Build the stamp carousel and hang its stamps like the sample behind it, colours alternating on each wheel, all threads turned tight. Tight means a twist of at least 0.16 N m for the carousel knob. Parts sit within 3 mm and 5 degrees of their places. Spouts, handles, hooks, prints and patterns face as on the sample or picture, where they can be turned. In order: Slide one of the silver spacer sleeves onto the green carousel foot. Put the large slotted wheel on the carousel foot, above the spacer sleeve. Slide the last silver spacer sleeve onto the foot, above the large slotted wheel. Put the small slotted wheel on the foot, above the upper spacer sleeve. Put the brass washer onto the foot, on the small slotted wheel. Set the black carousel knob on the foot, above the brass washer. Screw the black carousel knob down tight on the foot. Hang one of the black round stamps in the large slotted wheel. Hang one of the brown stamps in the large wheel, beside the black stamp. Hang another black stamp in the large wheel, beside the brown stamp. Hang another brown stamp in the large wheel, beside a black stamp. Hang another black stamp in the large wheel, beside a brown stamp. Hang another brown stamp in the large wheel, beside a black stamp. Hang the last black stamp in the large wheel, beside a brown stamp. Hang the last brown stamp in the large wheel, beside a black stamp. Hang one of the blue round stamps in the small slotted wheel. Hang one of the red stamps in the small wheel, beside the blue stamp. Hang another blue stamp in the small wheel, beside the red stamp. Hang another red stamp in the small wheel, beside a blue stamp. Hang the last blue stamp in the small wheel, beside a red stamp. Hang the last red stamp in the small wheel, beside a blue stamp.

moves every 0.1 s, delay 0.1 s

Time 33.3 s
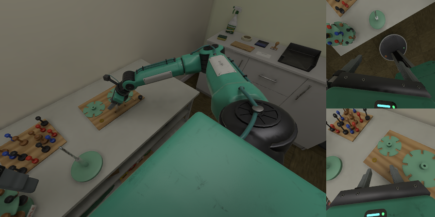C551 R427642376436576500500500600054e552574378 L430567260500600500599500514110e359530202

R510506557500516500500e500501500
R510511557500517500500e496502500
R509515553501516500500
R508518546501514500500
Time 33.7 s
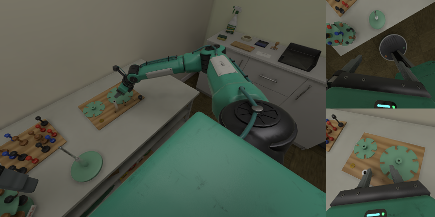C551 R431646401437577514523501597054e553574378 L430567260500600500599500514110e359530202

R504519537501511500500
R500518528500508500500
R495515517500504500500
R493512508
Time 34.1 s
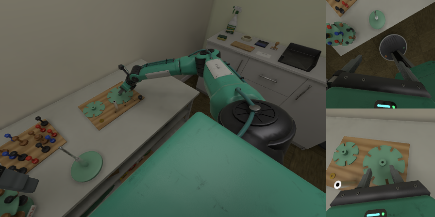C551 R432655416440577523537501593054e549578377 L430567259500600500599500514110e359530202

R494507502501501500500
hold
hold
hold
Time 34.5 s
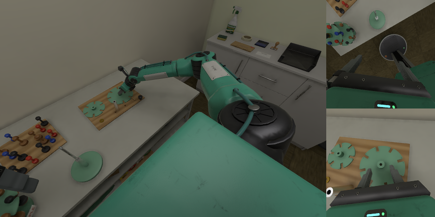C551 R430658417440577524538500593054e546581377 L430567259500600500599500514110e359530202

hold
hold
R499499498
hold
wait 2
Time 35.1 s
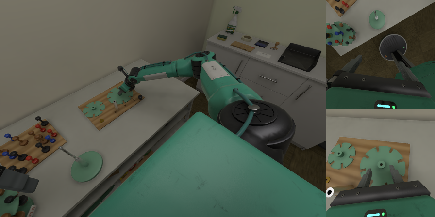C551 R430658417440577524538500593054e545581377 L430567259500600500599500514110e359530202

R497503500
R493509502
R490513503
R489514504
R489513504
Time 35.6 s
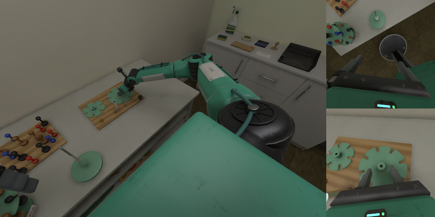C551 R427661418440577524538500593054e542583376 L430567259500600500599500514110e359530202

R491512504
R493509502e484504498
R495506500
hold
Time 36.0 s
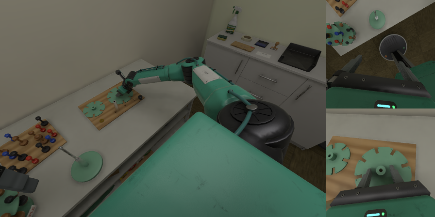C551 R423667420440577524537500593054e535586375 L430567259500600500599500514110e359530202

R500499499
hold
R500498499500500500468
hold
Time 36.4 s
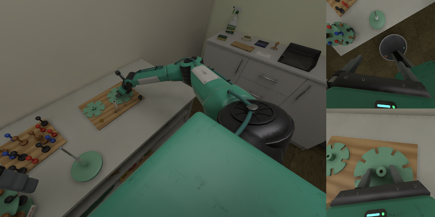C551 R423667420440577524538500593054e534586375 L430567259500600500599500514110e359530202

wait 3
R500499499500500500491
hold
hold
R501489498
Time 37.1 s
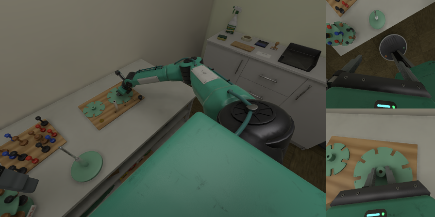C551 R422667420440577524538500593028e534586375 L430567259500600500599500514110e359530202

R500479498
R497467495500498500500
R494461490500496500500
R487457481501493501500
